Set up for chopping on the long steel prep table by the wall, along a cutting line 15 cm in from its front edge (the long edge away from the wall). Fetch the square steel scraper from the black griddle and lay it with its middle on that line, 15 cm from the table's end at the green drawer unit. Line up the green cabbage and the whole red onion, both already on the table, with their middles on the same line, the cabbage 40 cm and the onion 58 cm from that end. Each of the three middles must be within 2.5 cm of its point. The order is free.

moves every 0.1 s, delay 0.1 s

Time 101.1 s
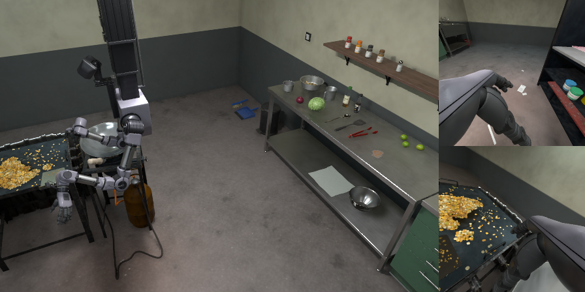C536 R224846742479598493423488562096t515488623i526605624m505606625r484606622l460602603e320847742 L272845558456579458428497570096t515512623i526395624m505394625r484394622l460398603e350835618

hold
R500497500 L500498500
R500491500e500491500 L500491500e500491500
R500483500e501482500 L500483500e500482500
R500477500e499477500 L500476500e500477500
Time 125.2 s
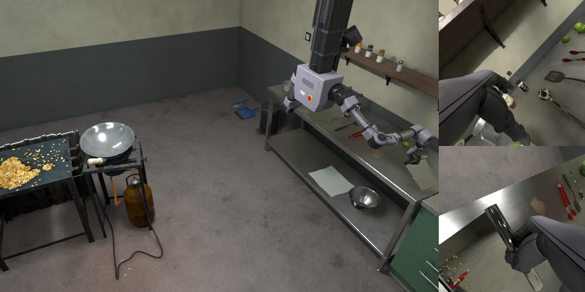C536 R835838677547585475447550568000t516538622i521551624m505552624r489553620l471552608e749786666 L743820880531594515407533485094t515508624i525399626m505399625r484399622l461402605e644826840

R498503503502501502500t500506498i500495498m500498499r500499499l500499500
R497506505503502503500t500499500i500501500m500501500r500501500l500501500
R496510508505502504500
R494514510506503505500t499500500r500501500l500502500
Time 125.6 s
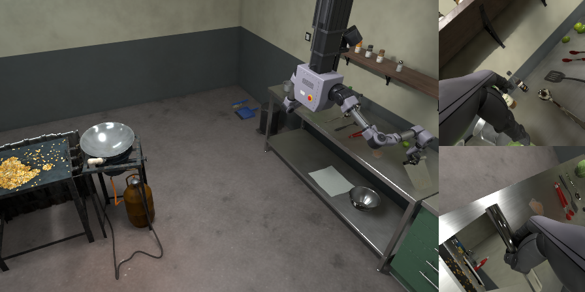C536 R834840678544587476446547570002t517536622i521554625m505553625r489554620l471551608e750787667 L743820880531594515407533485094t515508624i525399626m505399625r484399622l461402605e644826840

R494517512508503506500t499499500i500499500m500501500r500501500l500502500
R494520512510504507500t499497500i500502500m500503500r500503500l499503500
R494523511511504507500t499496500i500503499m500504500r500504500l499504500
R494525511511504507500l499504500
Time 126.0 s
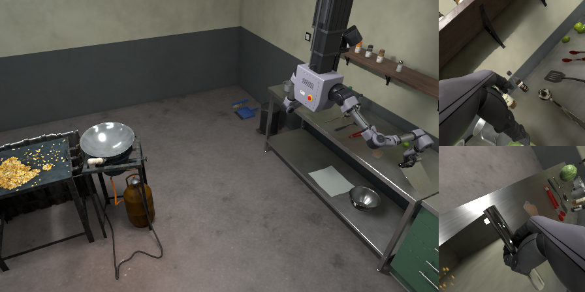C536 R831849684534593487447531579008t515533623i521557625m505555624r488557621l470555608e751790671 L743820880531594515407533485094t515508624i525399626m505399625r484399622l461402605e644826840

R495524508510504507500l500501500
R497521506510503506500t500501499i500499499
R498518504509503505500
R498517502508503505500t501504499i500496499m500497498
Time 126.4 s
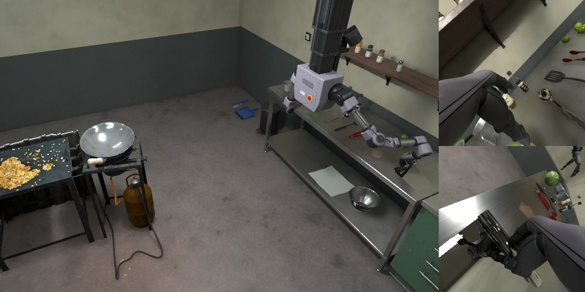C536 R829860688525597500449513585017t514529623i522561625m505560626r488561621l470557608e754794678 L743820880531594515407533485094t515508624i525399626m505399625r484399622l461402605e644826840

R499515501506502504500t501500501i500501500m500498499r500501500l499506502
R499512501505502503500t502508499i500497499m500496498l499503502
R499508500505502503500t502516497i499493498m500494498r500500501l500498501
R500506500t502522494i499490497r500499500
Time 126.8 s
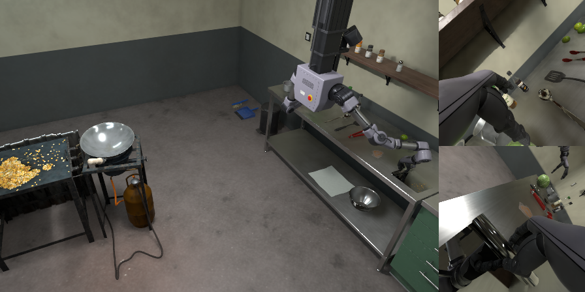C536 R828866689519598508451503587020t515527624i522562625m505561626r488561621l469561610e759794684 L743820880531594515407533485094t515508624i525399626m505399625r484399622l461402605e644826840

R500503501502500501500t502519495m500493497
Rt501514496i499492498r500498500
R499503501t501510498i499494499m500494498r500499500l500499500
Rt501507499i500495499
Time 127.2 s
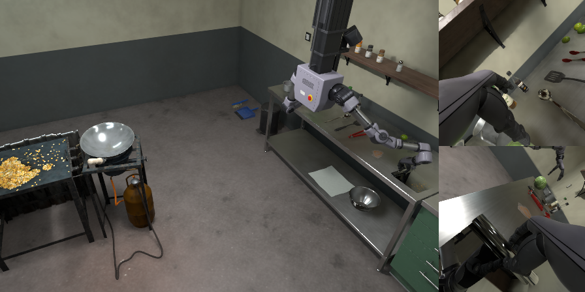C536 R828866689518598510451500587019t515528624i522562625m505562626r488560621l470556609e762793686 L743820880531594515407533485094t515508624i525399626m505399625r484399622l461402605e644826840

Rt501505499i500496499m500495498
Rt500504499i500498499m500497498
R500502501t500502500i500499500m500499500 L500499500
R500501501t500501500i500501500m500501500r500501500l500501500 L500498500
R500500501t500500499m500501500 L500497501
R500498501t500500499i500502500m500501500r500502500l500502500
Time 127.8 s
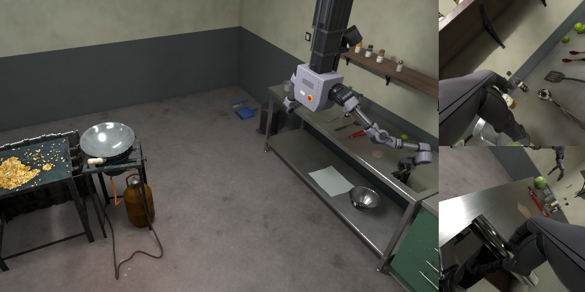C536 R828866689518598510451500587021t515526625i522562625m505562627r488560621l470556609e762793686 L743819879531594515407533485094t515508624i525399626m505399625r484399622l461402605e645826840

R500491500500501500500t500500499m500502500r500502500l500502500 L501501499497499500500
R501481498t500498500i500503500m500504500r500504500l499504500 L503505497493498500500
R501467498t500495500i501507500m500508499r499509500l499507500 L505506495490497500500
R500458501499501500500t500492501i501509500m500511499r499512500l498509500 L507505495488496500500
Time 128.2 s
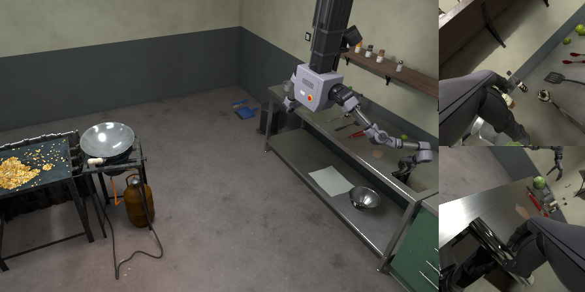C536 R828862689518598510452500588024t515525624i522565625m505564627r488562621l470559609e760793683 L743820879531595511407532482094t515508624i525399626m505399625r484399622l461402605e645826841

R498457505496506504500t500490500i501511500m500511499r499512500l497514500 L509504493485495500500
R497462510492512508500t500489500i501511500m500511499r499512500l497514501 L510504492482494501500
R497474516490518510500t500489500i501511500m500510500r499511500l497516500 L510504492481493501500
R496484521490522512500t500489500i501511500m500511500r499511500l497514500 L511503491480492502500
